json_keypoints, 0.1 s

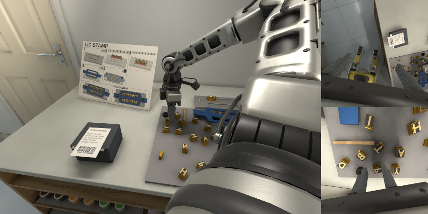R 327 -477 916, 0 0 -100, -66 75 0, 33. L 402 -41 1276, 0 0 -100, 0 -100 0, 110. Base. Head -55 35. Camera 91 -72 1278, 47 -67 -58, -82 -58 0
{"right": {"points": [327.0, -476.9, 1036.4, 344.1, -497.0, 916.3, 309.0, -456.9, 916.4]}, "left": {"points": [401.7, -41.4, 1395.7, 401.8, -106.5, 1275.7, 401.7, 23.5, 1275.7]}, "base": [0.0, 0.0, 0.000], "head": [-0.953, 0.615]}

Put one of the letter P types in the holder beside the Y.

{"right": {"points": [331.1, -466.8, 1034.4, 348.8, -486.3, 914.3, 313.5, -446.3, 914.5]}, "left": {"points": [401.6, -41.6, 1395.7, 401.6, -106.7, 1275.8, 401.6, 23.3, 1275.7]}, "base": [0.1, 0.0, 0.000]}
